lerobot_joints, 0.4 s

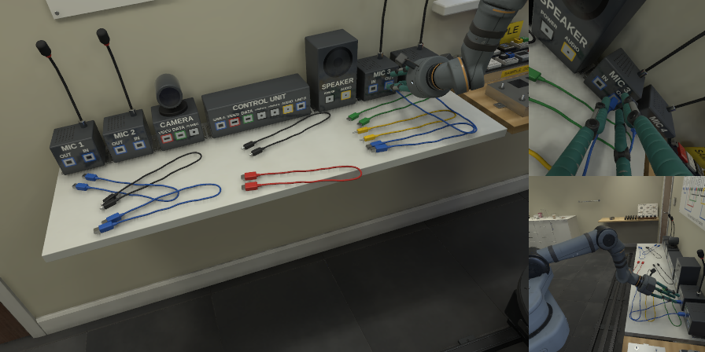R joints -59 72 75 93 58 -63 97, 673 -155 829, 57 -68 -45, 29 -34 89, 27. Torso joints 763. Base. Camera 534 962 1389, 37 -68 -63, -91 -40 -11
{"j1.pos": -58.8, "j2.pos": 72.2, "j3.pos": 74.6, "j4.pos": 92.9, "j5.pos": 58.4, "j6.pos": -62.8, "j7.pos": 97.5, "grip.pos": 21, "t1.pos": 762.6, "forward.pos": 0.0, "left.pos": 0.0, "turn_left.pos": 0.0}

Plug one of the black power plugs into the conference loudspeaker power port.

{"j1.pos": -68.0, "j2.pos": 86.0, "j3.pos": 63.8, "j4.pos": 110.7, "j5.pos": 37.2, "j6.pos": -68.1, "j7.pos": 106.3, "grip.pos": 21, "t1.pos": 762.6, "forward.pos": 0.1, "left.pos": 0.0, "turn_left.pos": 0.0}
